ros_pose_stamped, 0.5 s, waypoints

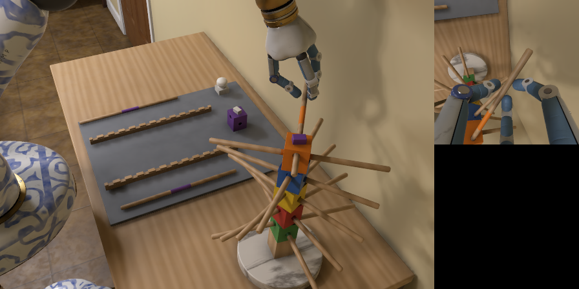R 695 -129 327, 33 -24 -92, 74 -54 40, 23, tips 0 -19 147, 16 10 147, -17 10 146. Base. Camera 284 -680 807, 28 67 -68, 92 -38 0
pose: {position: {x: 0.6950, y: -0.1286, z: 0.3269}, orientation: {x: 0.873, y: 0.442, z: 0.093, w: 0.184}}
gripper: {position: 0.0227}
thumb: {thumb_x: 0.0000, thumb_y: -0.0193, thumb_z: 0.1466}
index: {index_x: 0.0164, index_y: 0.0100, index_z: 0.1467}
middle: {middle_x: -0.0168, middle_y: 0.0101, middle_z: 0.1464}
base: {forward: 0.0000, left: 0.0000, turn_left: 0.000}

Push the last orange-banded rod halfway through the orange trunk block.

pose: {position: {x: 0.6940, y: -0.1290, z: 0.3264}, orientation: {x: 0.873, y: 0.442, z: 0.094, w: 0.184}}
gripper: {position: 0.0166}
thumb: {thumb_x: 0.0000, thumb_y: -0.0162, thumb_z: 0.1476}
index: {index_x: 0.0134, index_y: 0.0080, index_z: 0.1467}
middle: {middle_x: -0.0148, middle_y: 0.0080, middle_z: 0.1464}
